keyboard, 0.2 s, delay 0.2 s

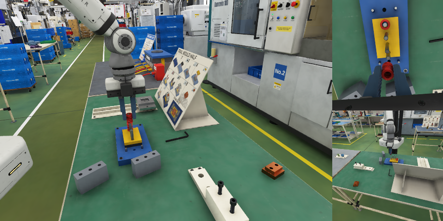R -128 272 589, 0 100 0, 97 0 26, 19. Base. Camera 405, -2 40 91, 100 4 0

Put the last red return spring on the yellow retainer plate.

> f1 x19
